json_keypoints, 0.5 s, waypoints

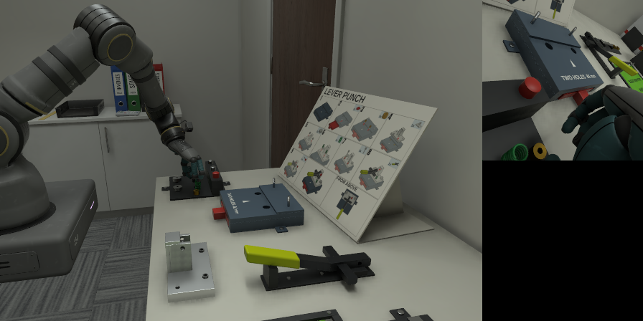R 414 215 43, 9 -3 -100, 46 -89 6, 16, tips 14 19 90, 14 58 91, 5 37 62. Base. Camera 365 -678 385, 18 93 -31, 98 -20 -1
{"arm": {"points": [403.3, 218.5, 162.0, 405.6, 231.4, 41.4, 422.1, 199.5, 43.7], "thumb": [14.0, 18.7, 90.5], "index": [14.1, 57.9, 91.4], "middle": [5.1, 36.7, 61.9]}, "base": [0.0, 0.0, 0.000]}

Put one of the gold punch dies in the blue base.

{"arm": {"points": [412.2, 216.6, 152.4, 406.4, 226.2, 31.6, 423.7, 196.0, 33.4], "thumb": [14.0, 19.9, 90.4], "index": [14.2, 58.1, 91.3], "middle": [5.1, 36.8, 62.6]}, "base": [0.1, 0.3, 0.000]}
